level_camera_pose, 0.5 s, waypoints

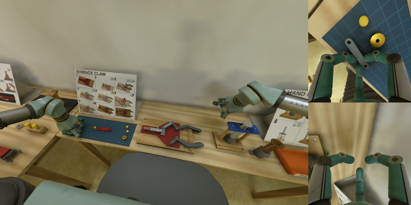R 413 462 401, 16 89 42, 55 -43 71, 29, tips 0 -22 133, 19 11 132, -19 11 133. L -471 583 324, 0 100 0, 28 0 96, 18, tips 0 20 132, 13 -8 132, -13 -9 131. Base. Camera 582, 0 71 71, 100 0 0
R603616350516589542555457571029t500500500i500500500m500500500 L382646331500600500528500596018t500500500i500500500m500500500 B500500500

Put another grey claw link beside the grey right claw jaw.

Rt500499499m501500500 L383642331500600501528499596003t500497499i499504499m501504499
